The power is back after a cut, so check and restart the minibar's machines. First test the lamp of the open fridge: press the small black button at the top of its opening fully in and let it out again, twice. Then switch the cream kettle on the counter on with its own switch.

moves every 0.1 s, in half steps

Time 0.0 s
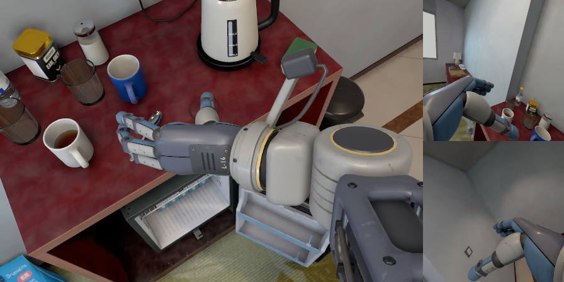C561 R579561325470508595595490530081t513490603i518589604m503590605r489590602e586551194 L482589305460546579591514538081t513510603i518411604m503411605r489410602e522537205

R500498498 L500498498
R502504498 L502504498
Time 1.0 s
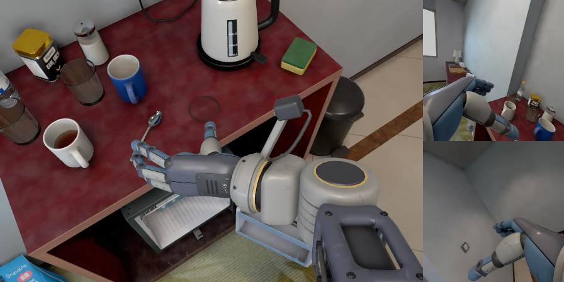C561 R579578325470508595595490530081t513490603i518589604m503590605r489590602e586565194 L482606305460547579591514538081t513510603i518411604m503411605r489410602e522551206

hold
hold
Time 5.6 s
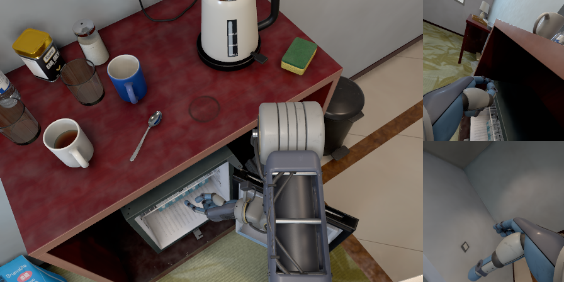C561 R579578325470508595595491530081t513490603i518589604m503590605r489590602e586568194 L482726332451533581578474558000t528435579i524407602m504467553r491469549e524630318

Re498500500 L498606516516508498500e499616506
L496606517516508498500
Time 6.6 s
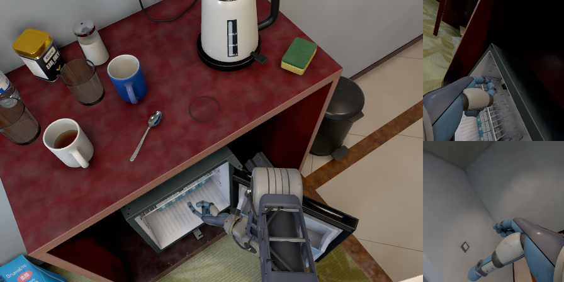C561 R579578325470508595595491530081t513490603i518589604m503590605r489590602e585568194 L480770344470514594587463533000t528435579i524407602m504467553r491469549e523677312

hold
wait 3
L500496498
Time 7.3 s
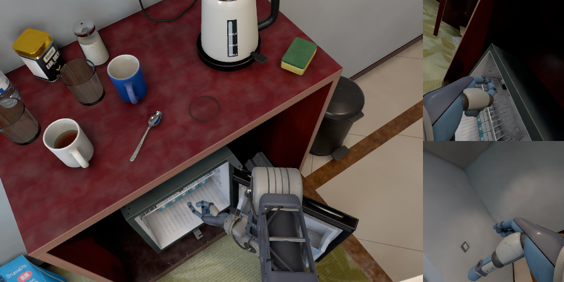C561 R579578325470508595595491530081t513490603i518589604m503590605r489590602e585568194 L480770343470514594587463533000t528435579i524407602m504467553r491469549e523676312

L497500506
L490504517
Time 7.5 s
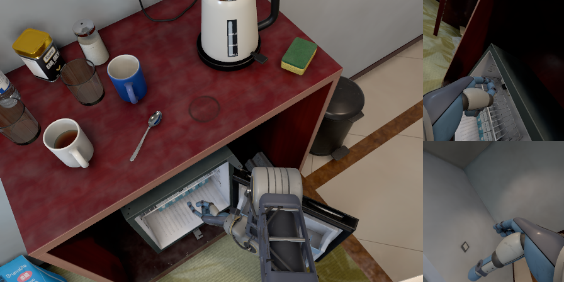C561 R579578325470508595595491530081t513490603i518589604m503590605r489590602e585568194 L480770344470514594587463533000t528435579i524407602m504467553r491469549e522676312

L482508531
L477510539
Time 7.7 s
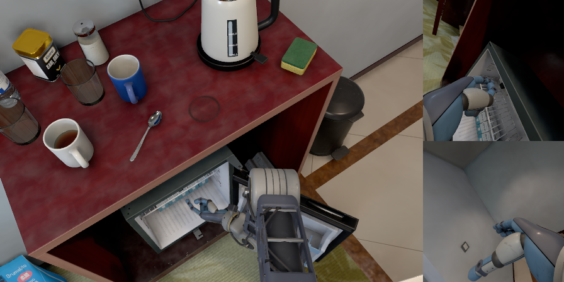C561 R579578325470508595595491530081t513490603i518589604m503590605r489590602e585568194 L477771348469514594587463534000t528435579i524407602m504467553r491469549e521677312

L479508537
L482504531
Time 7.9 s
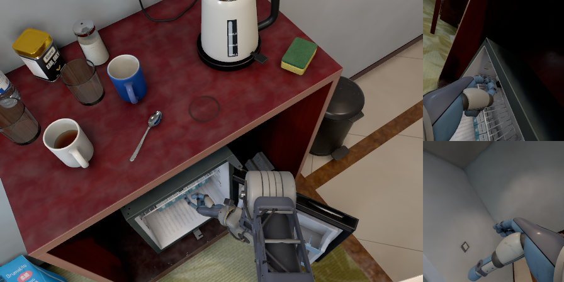C561 R579578325470508595595491530081t513490603i518589604m503590605r489590602e585568194 L475772351469514594587463533000t528435579i524407602m504467553r491469549e519679311

L485500524
L487498520
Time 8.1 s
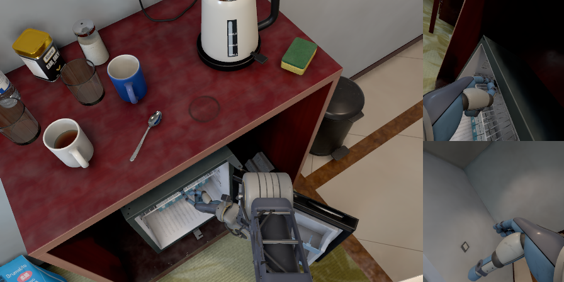C561 R579578325470508595595491530081t513490603i518589604m503590605r489590602e585568194 L473773354469514594587463534000t528435579i524407602m504467553r491469549e518679311

L488498518
L490498515
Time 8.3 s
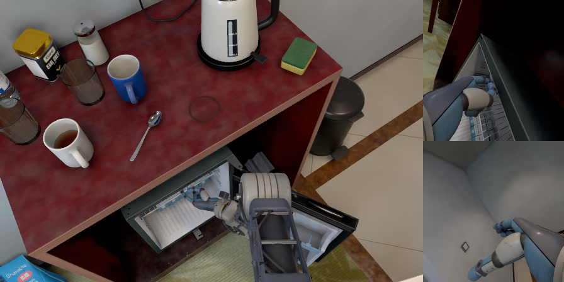C561 R579578325470508595595490530081t513490603i518589604m503590605r489590602e585568194 L472773357469514594587463534000t528435579i524407602m504467553r491469549e517680311

hold
L495496509i500501501
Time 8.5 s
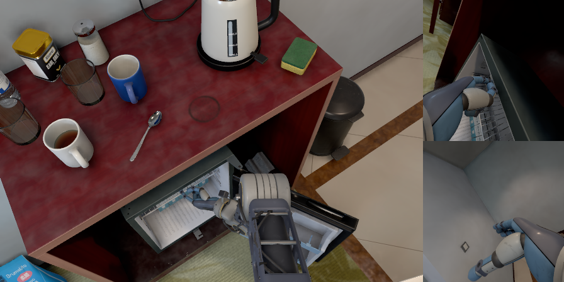C561 R579578325470508595595491530081t513490603i518589604m503590605r489590602e585568194 L472773357468514594586464535000t528435579i524407601m504467553r491469549e517680311

L495496509
hold
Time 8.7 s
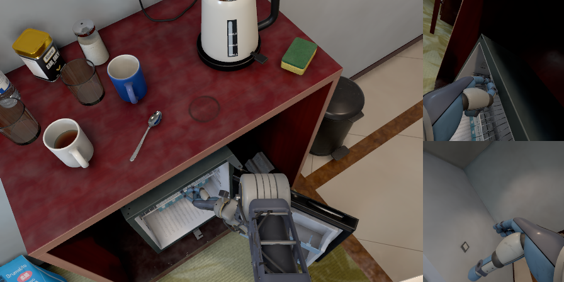C561 R579578325470508595595491530081t513490603i518589604m503590605r489590602e585568194 L472773357468515594586464535000t528435579i524407602m504467553r491469549e517680311

hold
L498496502
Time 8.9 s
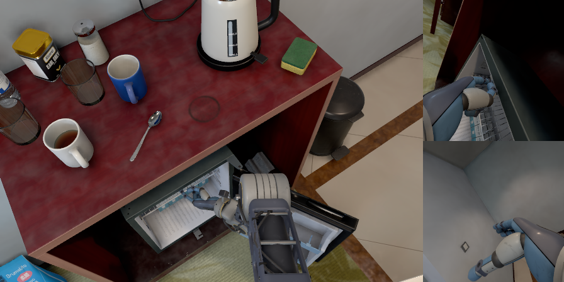C561 R579578325470508595595491530081t513490603i518589604m503590605r489590602e585568194 L472773357468515593586464535000t528435579i524407602m504467553r491469549e517680311

L503496496i501502501
L510496485
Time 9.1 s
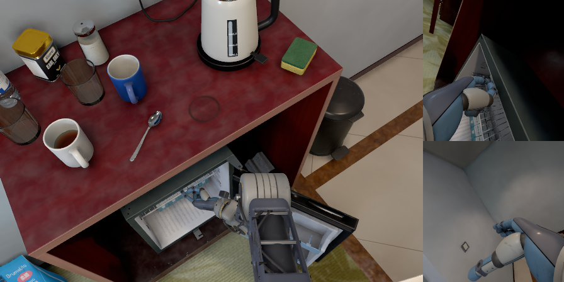C561 R579578325470508595595490530081t513490603i518589604m503590605r489590602e585568194 L472773356469514594586463534000t528435579i524408602m504467553r491469549e517680311

L517498474i501501500
L517498476i500501500
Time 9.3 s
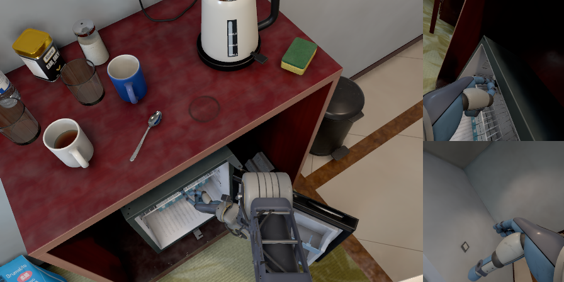C561 R579578325470508595595490530081t513490603i518589604m503590605r489590602e585568194 L474773353469514594587463534000t528435579i525409603m504467553r491469549e518679311

L512498484i500499499
L502498498
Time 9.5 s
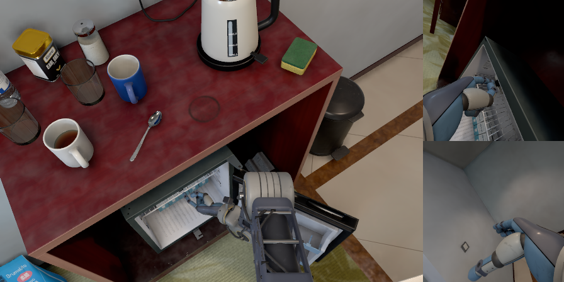C561 R579578325470508595595490530081t513490603i518589604m503590605r489590602e585568194 L475773352470514594587463534000t528435579i525409602m504467553r491469549e519679311

L493498509
L486498518
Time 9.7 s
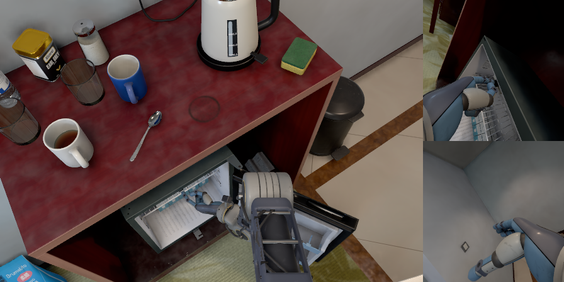C561 R579578325470508595595490530081t513490603i518589604m503590605r489590602e585568194 L474773353470514594587463533000t528435579i525408602m504467553r491469549e518679311

L485498522i499500500
L487498520
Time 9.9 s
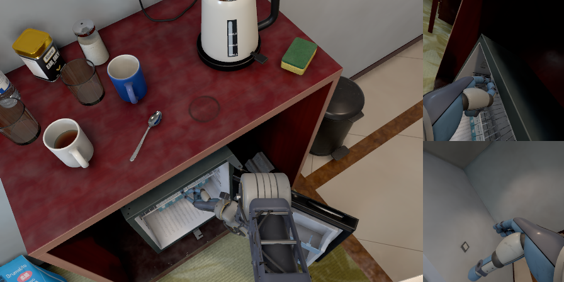C561 R579578325470508595595490530081t513490603i518589604m503590605r489590602e585568194 L472773357470514594587463533000t528435579i524408602m504467553r491469549e517680311

L490498513
L493496509
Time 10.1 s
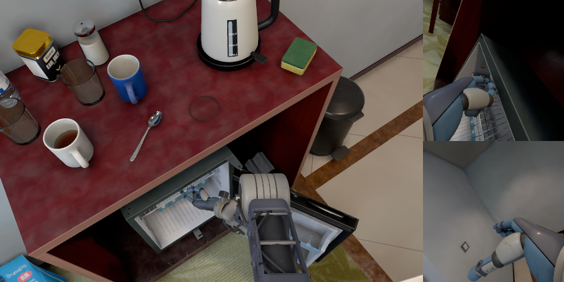C561 R579578325470508595595491530081t513490603i518589604m503590605r489590602e585568194 L472773357469514594587464534000t528435579i524408602m504467553r491469549e517680311

hold
L495496509
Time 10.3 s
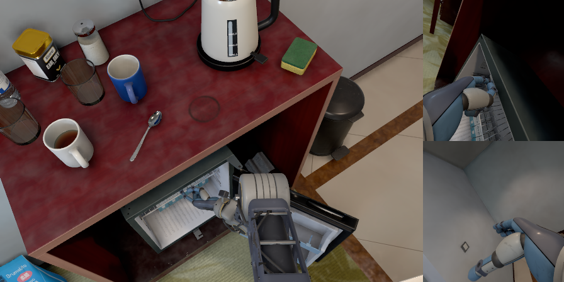C561 R579578325470508595595491530081t513490603i518589604m503590605r489590602e585568194 L472773357468515594586464535000t528435579i523408602m504467553r491469549e517680311

Li501501501
L497496506
L502496498
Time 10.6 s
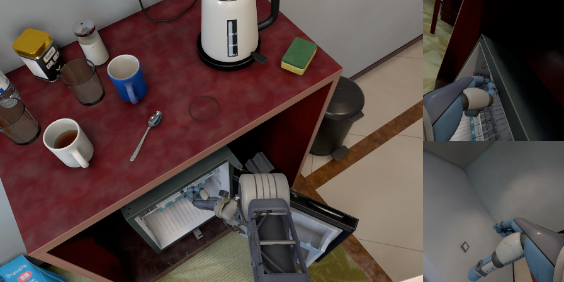C561 R579578325470508595595491530081t513490603i518589604m503590605r489590602e585568194 L472773357468515594586464535000t528435579i524408602m504467553r491469549e517680311

L508496487e512496502
L520496469e521492503
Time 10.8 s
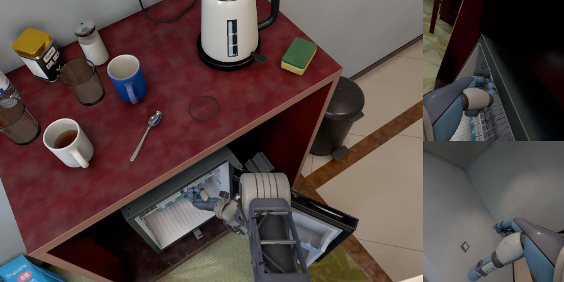C561 R579578325470508595595490530081t513490603i518589604m503590605r489590602e585568194 L472773356469514594586463534000t528435579i524408602m504467553r491469549e518679311

L529490458496500501500i501500500
L533468459488496502500
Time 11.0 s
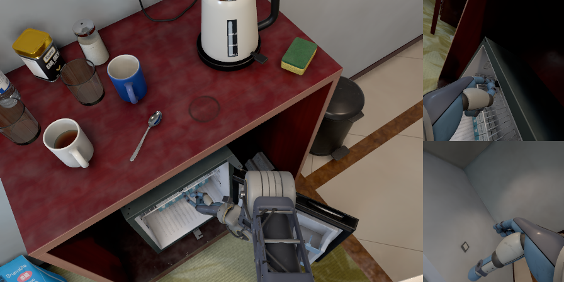C561 R579578325470508595595490530081t513490603i518589604m503590605r489590602e585568194 L474772353469515594587464534000t528435579i524408602m504467553r491469549e520678312

L536446465480492503500i500499500
L538426471473488506500
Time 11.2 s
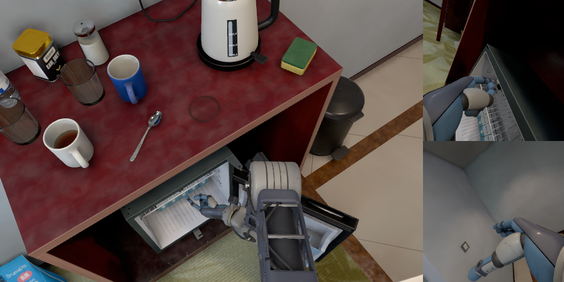C561 R579578325470508595595490530081t513490603i518589604m503590605r489590602e585568194 L479767348466522592586467540000t528435579i525408602m504467553r491469549e522670315

L538416471469488506500
L541410474467488506500
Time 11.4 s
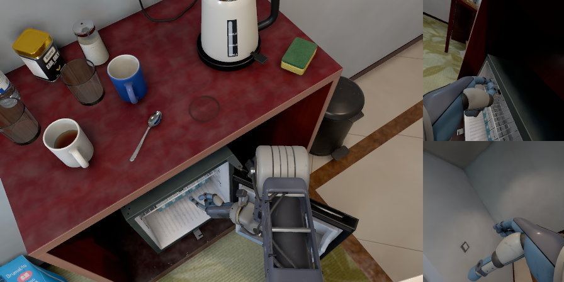C561 R579578325470508595595490530081t513490603i518589604m503590605r489590602e585568194 L483758344461532587585475547000t528435579i525407602m504467553r491469549e525659318

L543408476467488506500i500500499
L546406480467490506500
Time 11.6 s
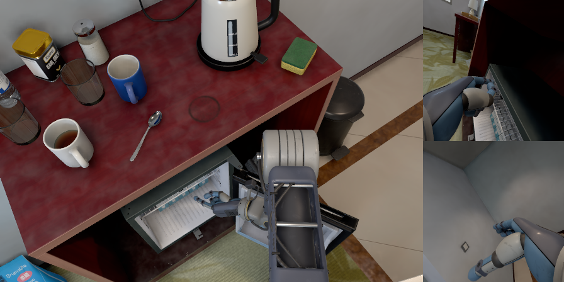C561 R579578325470508595595490530081t513490603i518589604m503590605r489590602e585568194 L488748341457542580583483553000t528435579i525408602m504467553r491469549e527647319

L546404484467494506500
L547402490469496506500
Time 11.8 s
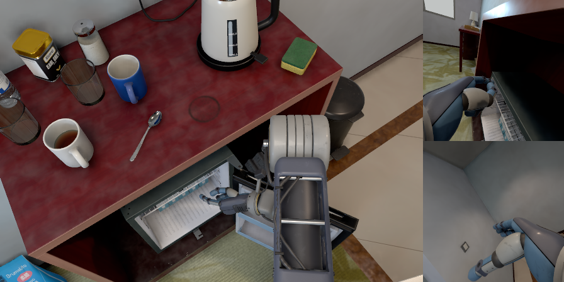C561 R579578325470508595595490530081t513490603i518589604m503590605r489590602e585568194 L493738339454551573582492557000t528435579i525407602m504467553r491469549e529635319

L548404494469496508500
L550404499469500508500
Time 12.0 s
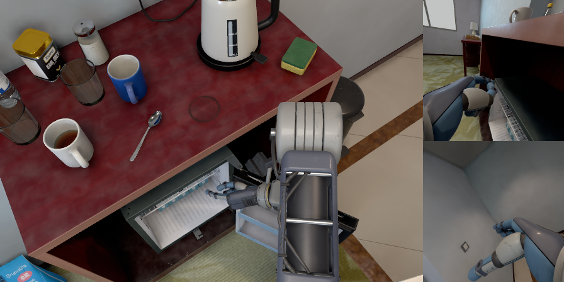C561 R579578325470508595595490530081t513490603i518589604m503590605r489590602e585568194 L498728339452558566581501558000t528435579i525407601m504467553r491469549e531624317

L551404505471504506500
L550406512473506506500
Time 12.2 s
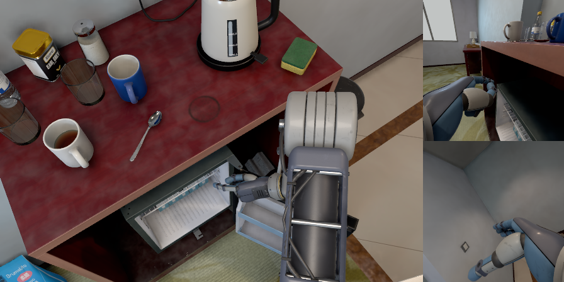C561 R579578325470508595595491530081t513490603i518589604m503590605r489590602e585568194 L504718339451564560582510556000t528435579i525407601m504467553r491469549e533614314

L549408520474508505500
L550412528476512503500
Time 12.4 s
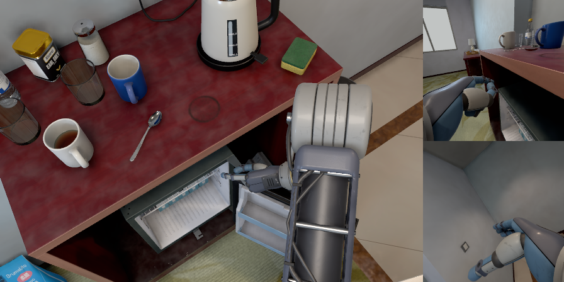C561 R579578325470508595595491530081t513490603i518589604m503590605r489590602e585568194 L509708341452569554583517553000t528435579i525407601m504467553r491469549e534606311

L549414534478514503500
L548416542480516503500
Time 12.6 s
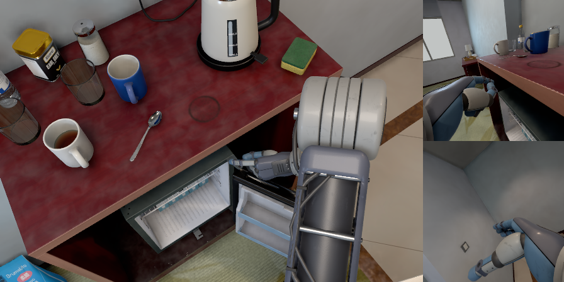C561 R579578325470508595595491530081t513490603i518589604m503590605r489590602e585568194 L515698345454573551586522546000t528435579i525407601m504467553r491469549e535599307

L547420548482520502500
L544426557484524500500
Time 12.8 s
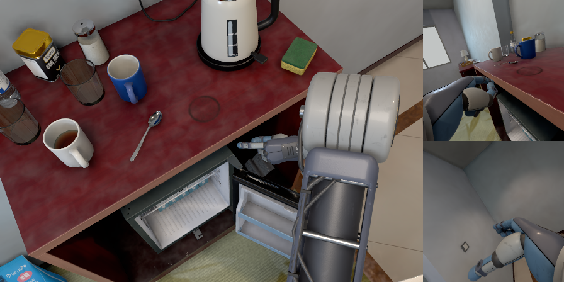C561 R579578325470508595595491530081t513490603i518589604m503590605r489590602e585568194 L520690350457576549589525538000t528435579i525407601m504467553r491469549e536594304

L543430563484526498500
L538436572486528498500
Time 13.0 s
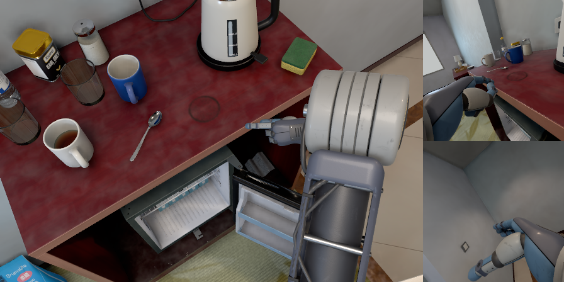C561 R579578325470508595595491530081t513490603i518589604m503590605r489590602e585568194 L525682357462580548592527528000t528435579i525407601m504467553r491469549e536590302

L535444580487530496500
L532454587487532496500
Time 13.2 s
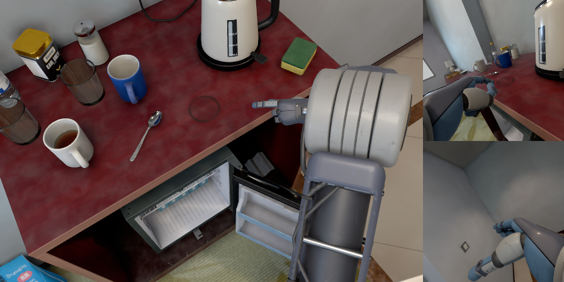C561 R579578325470508595595491530081t513490603i518589604m503590605r489590602e585568194 L529676366469583547595527516000t528435579i525407601m504467553r491469549e535588301

L526462591489532493500
L519476596489534493500
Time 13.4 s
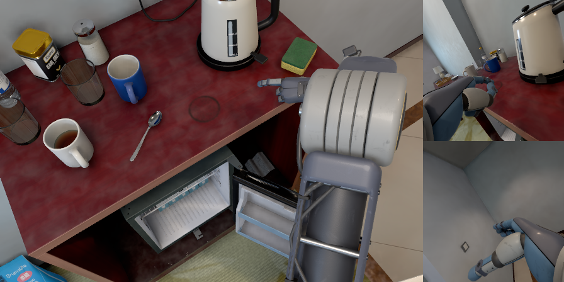C561 R579578325470508595595491530081t513490603i518589604m503590605r489590602e585568194 L532672376477585547597525503000t528435579i525407601m504467553r491469549e534589301

L511488597489534493500
L504502590489530493500
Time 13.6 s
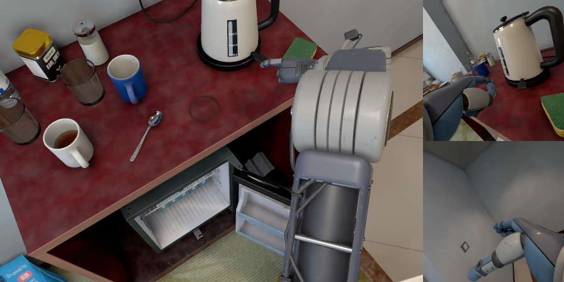C561 R579578325470508595595491530081t513490603i518589604m503590605r489590602e585568194 L534671387484588545597522490000t528435579i525407601m504467553r491469549e532592304

L498512579491524493500
L495516557495518495500
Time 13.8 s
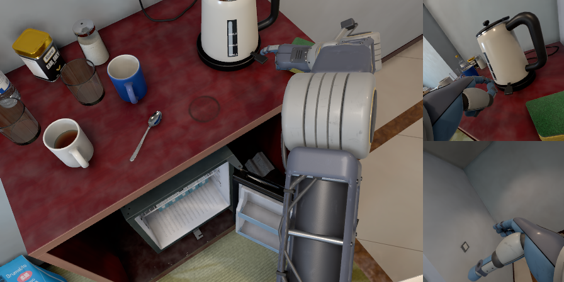C561 R579578325470508595595491530081t513490603i518589604m503590605r489590602e585568194 L534673396491590542596519480000t528435579i525407601m504467553r491469549e530596307

L496512533497510496500
L498504512498504498500
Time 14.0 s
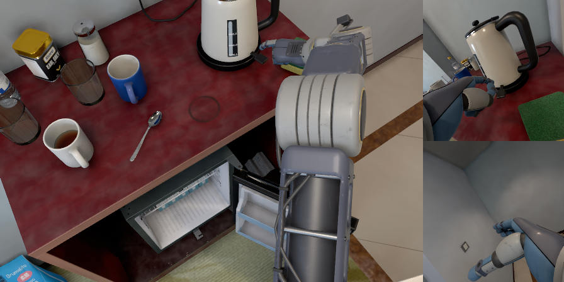C561 R579578325470508595595491530081t513490603i518589604m503590605r489590602e585568194 L534674401494591542595518476000t528435579i525407601m504467553r491469549e529599308

hold
hold
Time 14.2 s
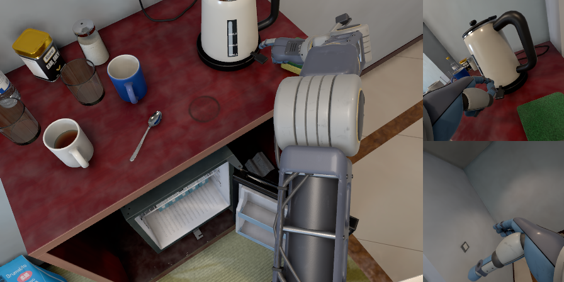C561 R579578325470508595595491530081t513490603i518589604m503590605r489590602e585568194 L533674401494591541595517475000t528435579i525407601m504467553r491469549e529600309

hold
L502508498
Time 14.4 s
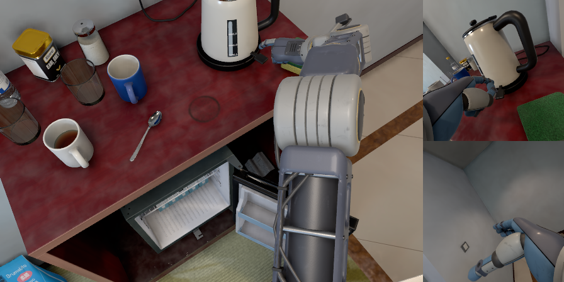C561 R579578325470508595595491530081t513490603i518589604m503590605r489590602e585568194 L533675401494591541595517475000t528435579i525407601m504467553r491469549e529600309

L502520500
L502532500
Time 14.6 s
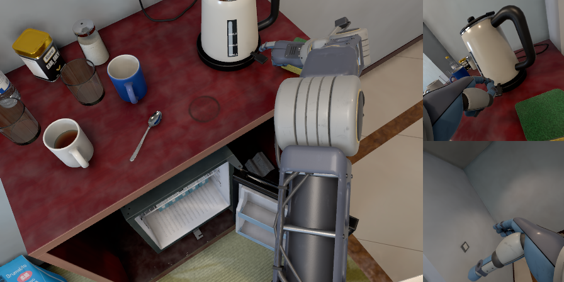C561 R579578325470508595595491530081t513490603i518589604m503590605r489590602e585568194 L534678401494591541595517475000t528435579i525407601m504467553r491469549e529601309

L502536500
L502534498
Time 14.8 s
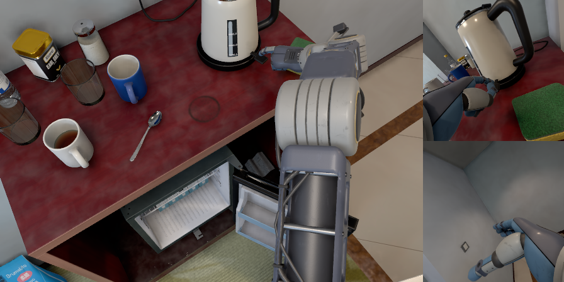C561 R579578325470508595595491530081t513490603i518589604m503590605r489590602e585568194 L534682401494591541595517475000t528435579i525407601m504467553r491469549e529603310

L502528498
L502524498
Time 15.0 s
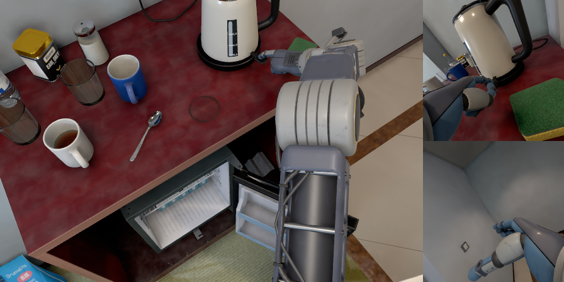C561 R579578325470508595595491530081t513490603i518589604m503590605r489590602e585568194 L534685401494591541595517475000t528435579i525406601m504467553r491469549e530605311

L502518498i499501501
L500510498
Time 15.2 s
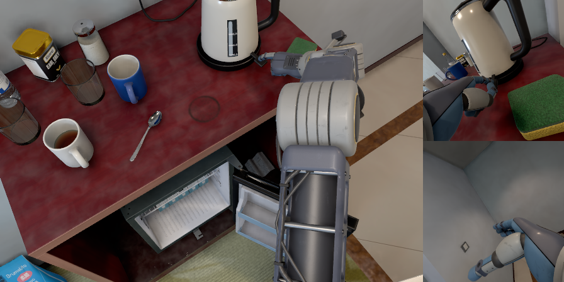C561 R579578325470508595595491530081t513490603i518589604m503590605r489590602e585568194 L534686401494591542595518475000t528435579i525406601m504467553r491469549e530607312

hold
Li499503501
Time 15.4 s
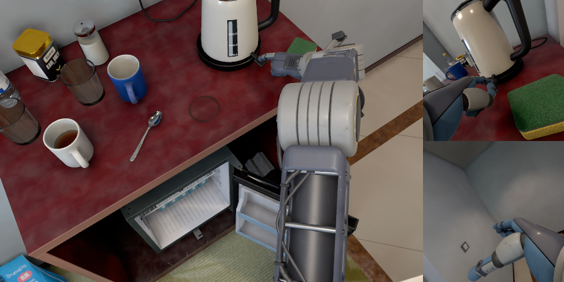C561 R579578325470508595595491530081t513490603i518589604m503590605r489590602e585568194 L534687401493591542595518476000t528435579i525406601m504467553r491469549e530607312

hold
L500502498
L500494498i498504502
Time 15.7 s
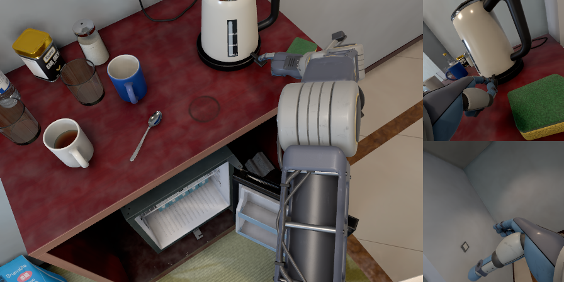C561 R579578325470508595595491530081t513490603i518589604m503590605r489590602e585568194 L534686401493591542595518476000t528435579i525406601m504467553r491469549e531607312

L499480496
L499458492
